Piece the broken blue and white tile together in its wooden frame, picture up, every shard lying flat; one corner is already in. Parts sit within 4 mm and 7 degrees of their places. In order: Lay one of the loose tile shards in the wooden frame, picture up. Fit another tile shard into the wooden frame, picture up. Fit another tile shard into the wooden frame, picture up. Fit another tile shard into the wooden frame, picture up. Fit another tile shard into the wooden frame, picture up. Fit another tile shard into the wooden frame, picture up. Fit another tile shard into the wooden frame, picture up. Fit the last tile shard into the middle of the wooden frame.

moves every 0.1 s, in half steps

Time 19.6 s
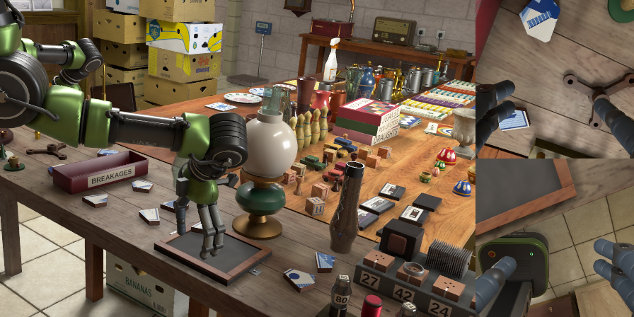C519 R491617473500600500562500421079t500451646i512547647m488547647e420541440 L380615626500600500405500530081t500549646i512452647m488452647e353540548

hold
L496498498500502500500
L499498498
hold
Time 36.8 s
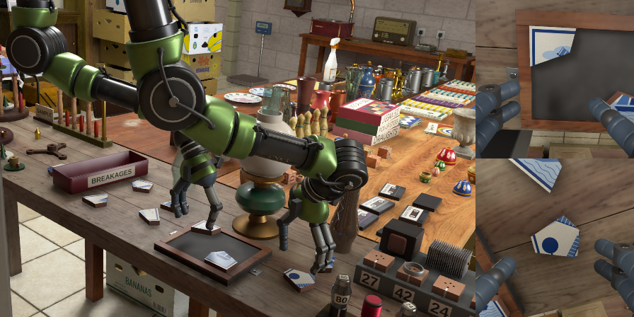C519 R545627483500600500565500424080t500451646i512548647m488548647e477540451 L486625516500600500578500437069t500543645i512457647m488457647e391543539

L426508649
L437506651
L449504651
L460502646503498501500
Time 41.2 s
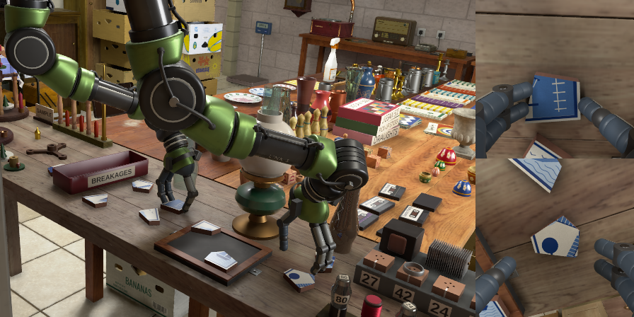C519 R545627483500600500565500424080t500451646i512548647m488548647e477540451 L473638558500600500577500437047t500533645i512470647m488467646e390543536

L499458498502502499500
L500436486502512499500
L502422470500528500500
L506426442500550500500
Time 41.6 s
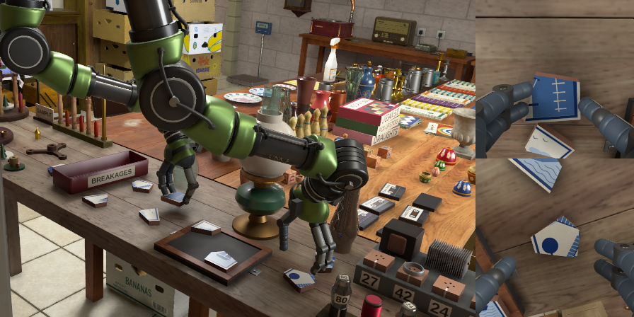C519 R545627483500600500565500424080t500451646i512548647m488548647e477540451 L473631556500600501574500433047t500533645i512470646m488467646e386543535

L511438420500570500500
L513456402500586500500
L514472394498594501500
L515482389498598501500
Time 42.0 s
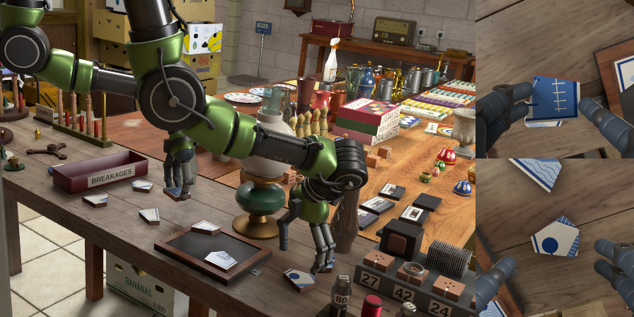C519 R545627483500600500565500424080t500451646i512548647m488548647e477540451 L475622543500600501541501409047t500533645i512470646m488467646e387543537

L514490387498600501500
L515492386498600501500
L514494387498600501500
L515498389498600501500
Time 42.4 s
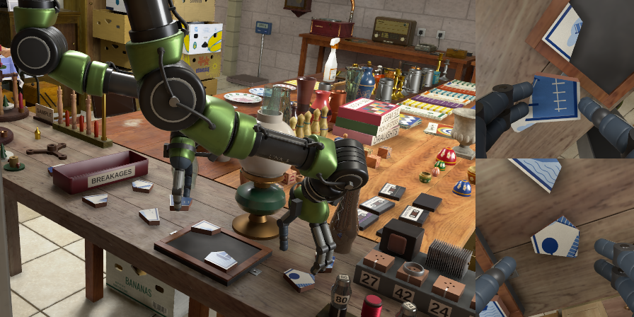C519 R545627483500600500565500424080t500451646i512548647m488548647e477540451 L478621526500600502489502401047t500533645i512470646m488467646e396543539

L516504395498600501500
L515516408497594502500
L514530425498584501500
L511542453498564501500
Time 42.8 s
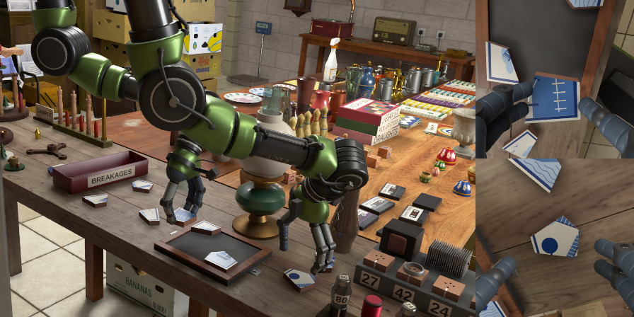C519 R545627483500600500565500424080t500451646i512548647m488548647e477540451 L481623511500600501442501419047t500533645i512470646m488467646e408542537

L507546477498542501500
L503534493498524501500
L500520500
hold
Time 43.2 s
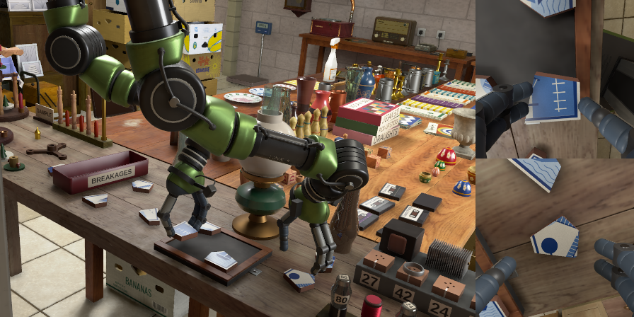C519 R545627483500600500565500424080t500451646i512548647m488548647e477540451 L482629508500600500428500431047t500533645i512470646m488467646e416541535

hold
hold
hold
L497504499
L497512499502500499500
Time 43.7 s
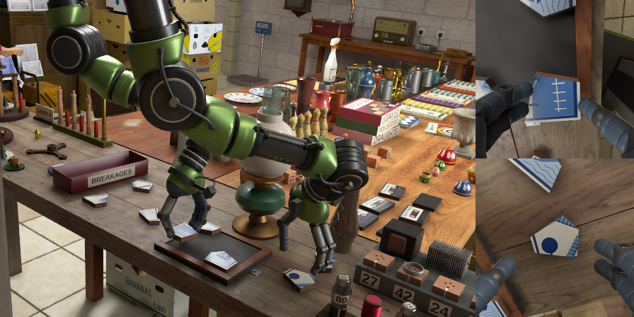C519 R545627483500600500565500424080t500451646i512548647m488548647e477540451 L482630508500600500427500431047t500533645i512470646m488467646e416541535

L497520499
L497524499
L497524499
L497522499
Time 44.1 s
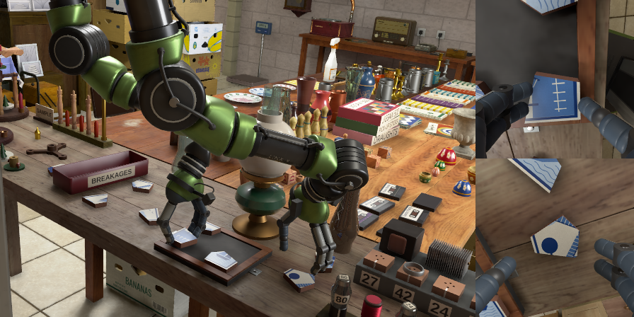C519 R545627483500600500565500424080t500451646i512548647m488548647e477540451 L482634508500600501427501432047t500533645i512470646m488467646e417540534

L496514500
L493508500
L491502501
Lt500492499i500506499m500508499
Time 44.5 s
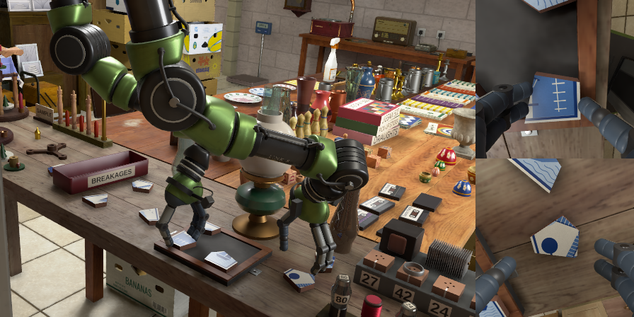C519 R545627483500600500565500424080t500451646i512548647m488548647e477540451 L481635508500600501427501432047t500533645i512470646m488467646e418540534

Lt500497500i500502500m500503500
L496500500t500501500i500499500m500499500
Lt500502500i500498500m500498500
Lt500503500i500497500m500497500
Lt500504500i500496500m500496500
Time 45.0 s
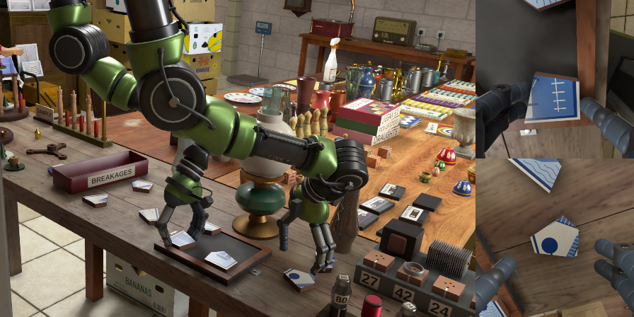C519 R545627483500600500565500424080t500451646i512548647m488548647e477540451 L481635508500600501427501431053t500535645i512467647m488464647e418540534

Lt500506500i500494500m500496500
Lt500506500m500499500
hold
Lt500504501
hold
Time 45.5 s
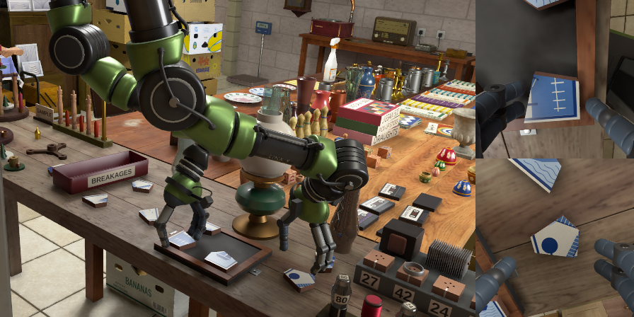C519 R545627483500600500565500424080t500451646i512548647m488548647e477540451 L481635508500600501427501432063t500542646i512462647m488462647e418540534

hold
Lt500499500
Lt500497500
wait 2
R500500500 L497478499t500498500
L497458502500502500500
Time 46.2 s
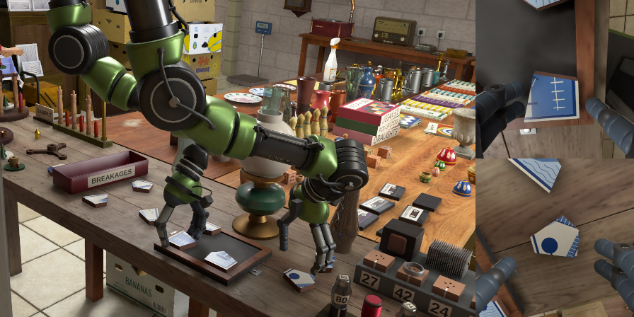C519 R545627483500600500565500424080t500451646i512548647m488548647e477540451 L481634508500600501427501432061t500540646i512462647m488462647e417540534

L481438512500514500500
L465432527499530498500t500503500i500496500m500497500
L452448547499552491500
R497498499 L448470564501570483500i500497500m500497500
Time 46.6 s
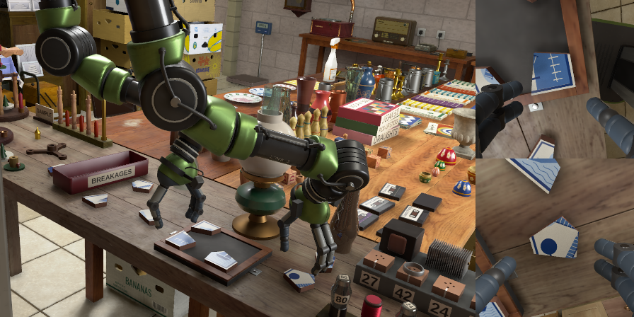C519 R545627483500600500565500424080t500451646i512548647m488548647e478540451 L476625512503600500417502445066t500542646i512459647m488460647e410542536

L444492576504584476500
L440506581506590475500
L429510583509594480500
L418512583511596488500
